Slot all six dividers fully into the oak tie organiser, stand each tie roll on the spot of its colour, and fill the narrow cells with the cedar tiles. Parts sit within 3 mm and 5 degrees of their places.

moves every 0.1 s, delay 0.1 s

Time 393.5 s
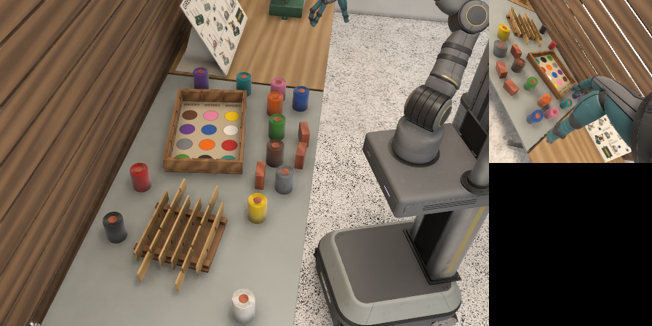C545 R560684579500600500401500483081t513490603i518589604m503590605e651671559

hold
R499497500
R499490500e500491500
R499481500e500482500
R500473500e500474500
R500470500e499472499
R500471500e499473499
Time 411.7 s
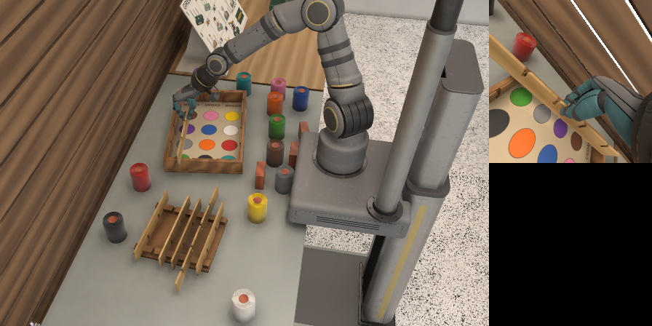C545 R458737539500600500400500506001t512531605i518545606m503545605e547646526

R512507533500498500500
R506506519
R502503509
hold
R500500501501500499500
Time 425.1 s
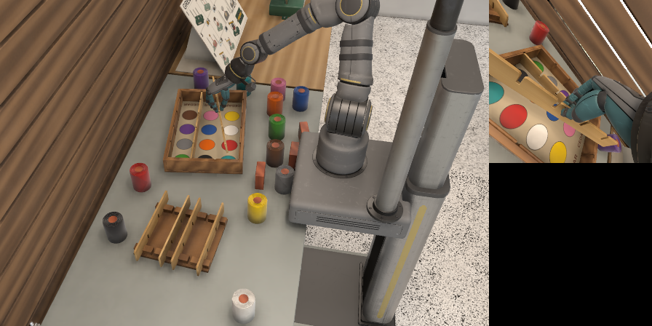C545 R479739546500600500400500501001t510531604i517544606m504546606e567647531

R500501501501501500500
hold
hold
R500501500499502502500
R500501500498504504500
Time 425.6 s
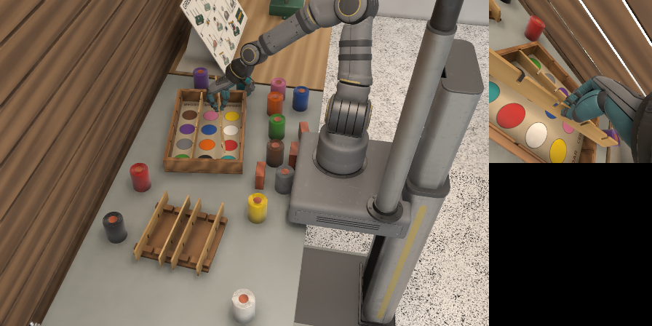C545 R479739547500600500400500504001t510531604i517544606m504546606e566646530

R500502500497506506500
R500502500497506506500
R500503500497506506500
R500503499497506506500
R500503499497506506500
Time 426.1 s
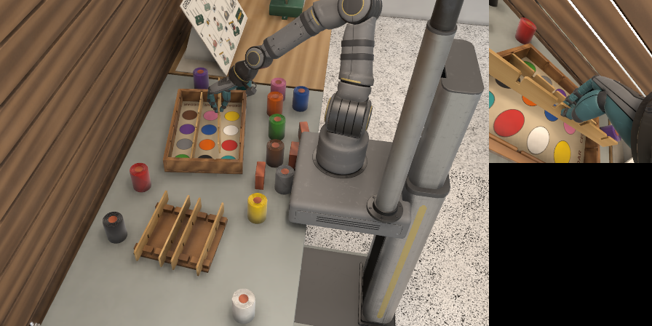C545 R478740547491599496401491513001t510531604i517544606m504546606e569648532

R500503499497505506500
R500504500
R500507500499502502500
R500508500
R500509500
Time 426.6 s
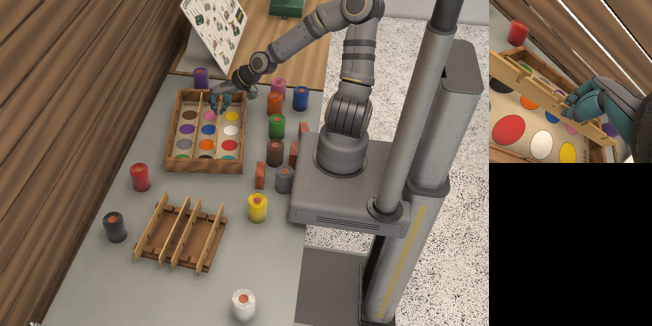C545 R478743547485599494403486519001t510531604i517544606m504546606e570650535

R500508501
R500507501
R500504502
R500502503
R500502502502500500500
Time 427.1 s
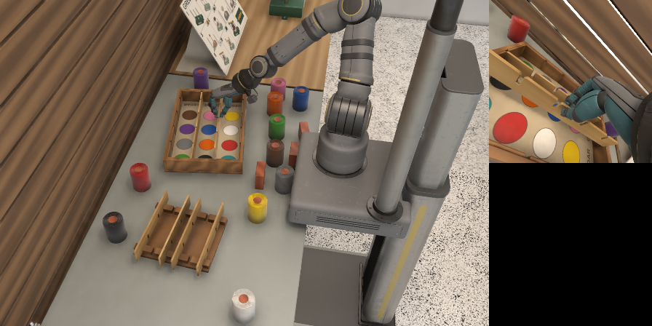C545 R479745547485599494403486519001t511531604i517544606m504546606e569651537

R499504500503500500500
R500505499504500500500
R500505499503500500500
R500505499503500500500
R500506498t500505500i501507501m500500498
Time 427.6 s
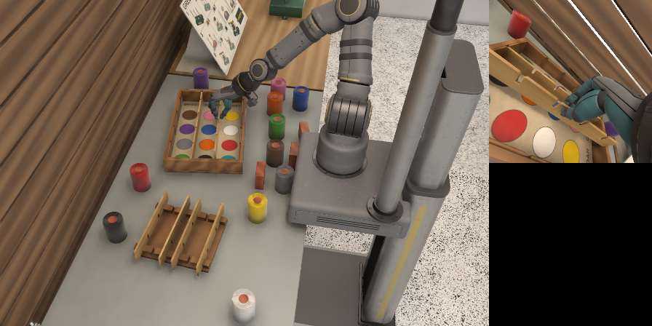C545 R478747547485599499403485518001t511531604i517544606m504546606e567650536

R500508499t501507499i502507501
R500511499t502509499i502507501m499500497
R499513500t502509498i501501499m499497497
R499514500t502508498i499497499m500494497
R499513500t503508497i499496499m501491497
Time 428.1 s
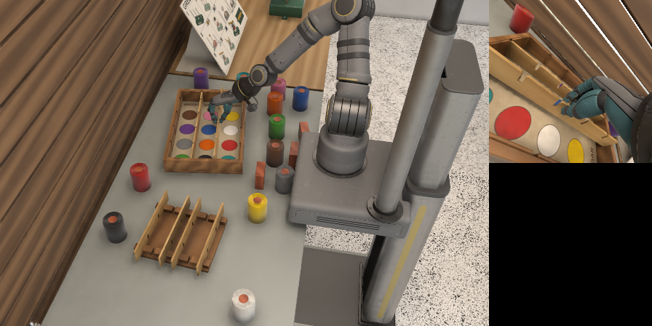C545 R479751547485599499403485518003t511533605i519550606m502549605e565652537

R499512500
R499510500
R499507500t501501499i500499500m501498500
Rm501497500
Rt501502498m501495500
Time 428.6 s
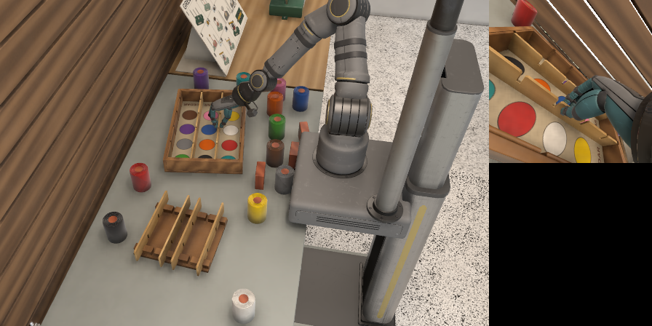C545 R478755547485599499403485518003t512531605i518546606m504547606e563654540

Rt502504498m500494499
Rt502507498m500494498
Rt502509498m499494497
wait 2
R500501500t501502500m501500499
R500501501501501499500t501504500m502500498
Rt501505499m503501498
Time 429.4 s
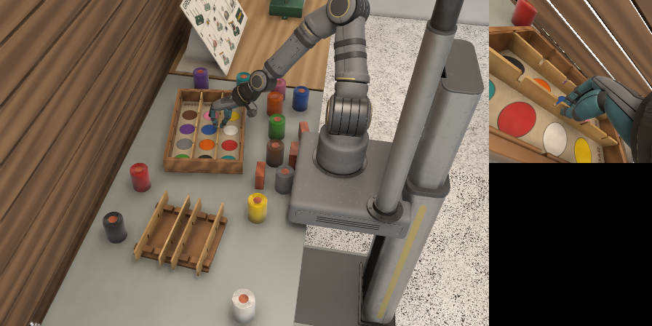C545 R478755547485599500403485518003t512531605i518546606m503547606e563654540

Rt502507498m502499497
Rt502508497i499499499m501497497
Rt502509497i499498499m499494498
hold
Rt500501500i500499500m499498501
Rt500501500i501500500m500500499
R499499500t501500500i500501500m501501499
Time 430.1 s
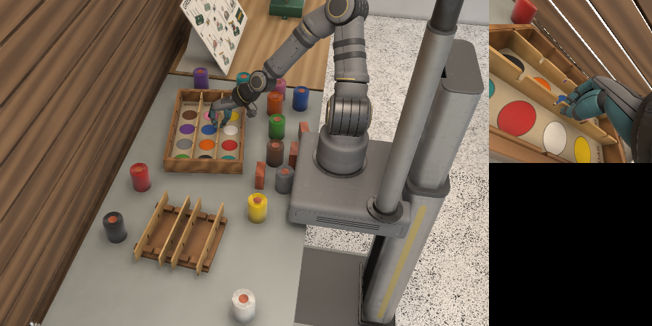C545 R478756547486599501403486518003t512531605i518546606m504548606e562654540

R499491500t500499500i500502500m501502499
R499481498i500503500m501503500
R496473490t500498499i500503500m501503500
R491471478t500498499i500503500m501503500
R483475460t500497499i500503500m499501500
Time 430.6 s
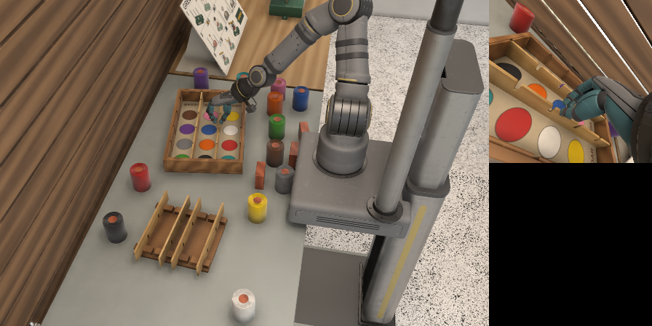C545 R478749545486599501403486518008t512530605i518549605m506551605e564650536

R477480445
R472486432500500499500m498500501
R469490428e464484448
R469494427500501499500e467491455
R469497429499501499500e470498465
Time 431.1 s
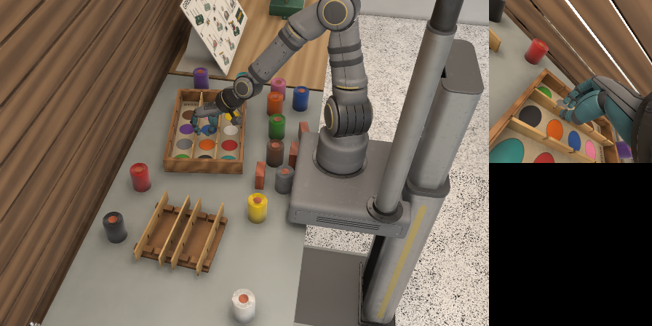C545 R467742520487599501403487519012t512527604i518552605m504552605e552641516

R470500427499502498500e469503472
R468501425499502497500e466508479
R468504423500502496500e461513486
R469506423500502496500e456519490
R470508423500502495500
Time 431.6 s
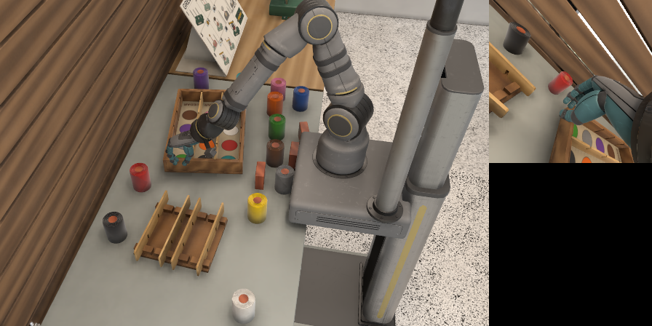C545 R451742485491600501403491522012t512527604i518552605m504552606e534644504

R471509425499503495500
R473510433499503495500
R477510442499503496500
R482510456499502497500
R487510468499502497500
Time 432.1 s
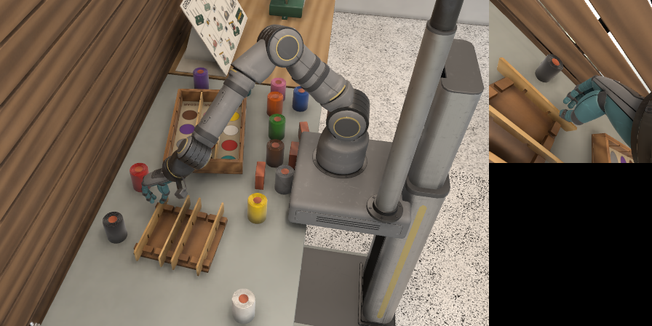C545 R440746457499600501403498526012t512527604i518552605m504552606e516657497

R492508482
R496504492
hold
hold
R499507501
R499515501
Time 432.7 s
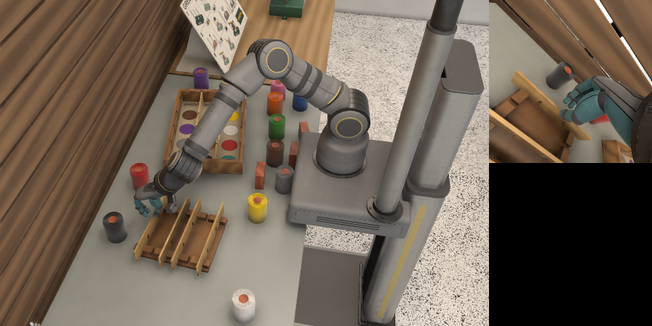C545 R438749453500600500404500527012t512527604i518552605m504552606e513661495

R499520500
R500518500
R500511500
R500506501
hold
